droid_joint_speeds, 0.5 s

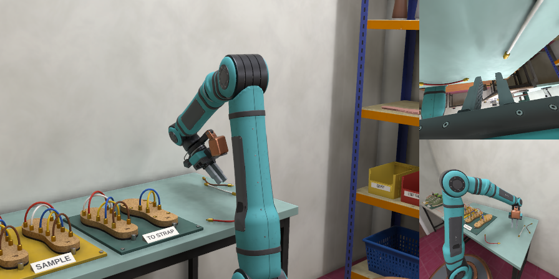R joints 16 8 113 -26 97 149, 511 -226 67, -67 -26 -69, 37 -93 -1, 24. Camera -980 1003 627, 77 -61 -21, -62 -79 1

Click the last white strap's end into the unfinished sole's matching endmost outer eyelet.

[0.07, 0.07, -0.04, 0.00, 0.03, 0.04, 0.78]
